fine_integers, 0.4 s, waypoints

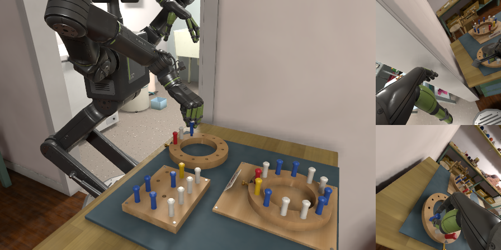R 407 -254 74, 3 -1 -100, 96 -26 3, 1, tips 15 35 124, 16 58 125, 6 45 63, -10 42 56, -22 42 51. L 295 -4 309, 0 0 -100, -100 0 0, 96, tips 15 12 123, 21 -106 124, 4 -106 125, -13 -107 122, -28 -104 102. Camera 599 -1012 441, -24 87 -43, 96 26 0
40747,-25402,7371,24729,18906,209,90,1529,3534,12401,1592,5761,12511,643,4486,6287,-1034,4216,5599,-2199,4167,5052,29535,-424,30906,22211,-22207,-36,9600,1506,1198,12309,2109,-10566,12424,398,-10620,12530,-1253,-10688,12155,-2814,-10438,10222

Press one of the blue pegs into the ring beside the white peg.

40570,-25543,5992,24746,18909,189,0,1627,5056,11793,1792,4262,11911,635,4429,6340,-1034,4316,5599,-2143,4127,5072,29533,-434,30905,22208,-22204,-16,9600,1506,1198,12309,2109,-10566,12424,398,-10620,12530,-1253,-10688,12155,-2814,-10438,10222
